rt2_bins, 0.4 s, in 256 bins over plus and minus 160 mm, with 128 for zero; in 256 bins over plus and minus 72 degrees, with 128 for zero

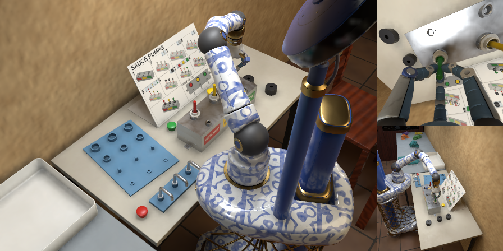R 163 -531 980, 0 0 -100, 98 19 0, 6, tips 0 -12 145, 10 6 145, -7 4 146. Base. Camera 90 937 2153, 13 -68 -72, -99 -17 -1

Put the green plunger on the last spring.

0 128 128 119 128 128 128 245 128 124 131 131 130 132 125 131 132 128 128 128
